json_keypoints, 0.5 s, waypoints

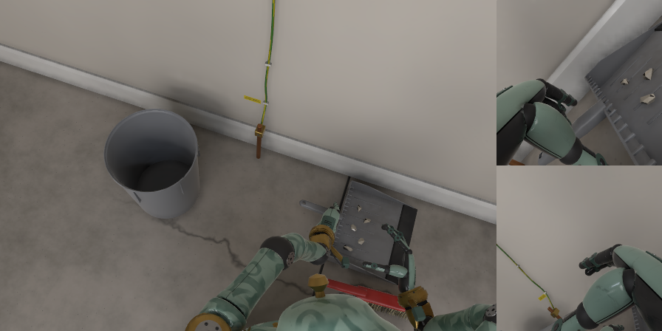R 393 -79 304, 22 97 4, 97 -22 5, 81, tips 13 -10 103, 18 89 104, 3 90 105. L 505 21 59, 30 0 -96, -96 0 -30, 60, tips 13 10 103, 13 -88 104, 5 -37 62. Camera 46 100 1306, 39 15 -91, 35 -94 0
{"right": {"points": [367.0, -196.2, 298.4, 344.5, -68.1, 301.4, 442.4, -90.5, 306.1], "thumb": [12.6, -10.3, 103.3], "index": [17.8, 89.0, 104.3], "middle": [3.4, 89.6, 105.3]}, "left": {"points": [469.1, 21.6, 173.6, 466.4, 21.3, 47.2, 542.8, 21.1, 70.9], "thumb": [12.9, 10.2, 103.4], "index": [12.7, -88.2, 104.1], "middle": [5.0, -36.7, 61.9]}}

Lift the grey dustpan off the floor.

{"right": {"points": [366.9, -196.2, 298.4, 344.5, -68.1, 301.3, 442.4, -90.5, 306.1]}, "left": {"points": [471.9, 22.1, 152.2, 469.4, 21.7, 25.7, 545.9, 21.4, 49.6], "thumb": [12.9, 10.3, 103.4], "index": [12.7, -88.9, 103.8], "middle": [5.0, -36.7, 61.8]}}
